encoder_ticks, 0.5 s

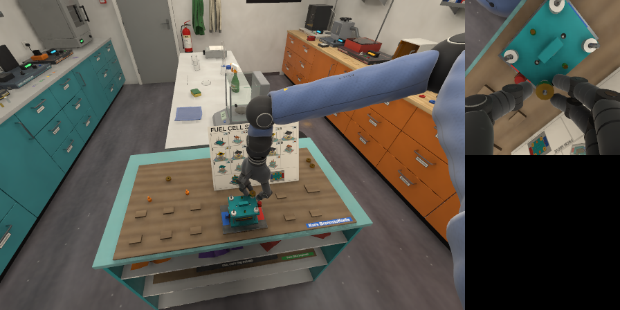R joints 101 34 -111 124 -73 -2 132, 606 -121 130, 1 0 -100, 69 72 0, 26, tips 0 -25 177, 15 23 178, -15 23 178. Torso joints 778. Base. Head -4 42. Camera 141 -11 760, 74 -4 -67, -6 -100 0
3197,2435,779,3456,1222,2030,3545,26,0,-25,177,15,23,178,-15,23,178,778,0,0,2048,2007,2526

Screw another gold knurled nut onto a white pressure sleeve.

3220,2431,762,3461,1236,2044,3549,26,0,-26,177,15,23,178,-15,24,178,778,0,0,2048,2005,2526
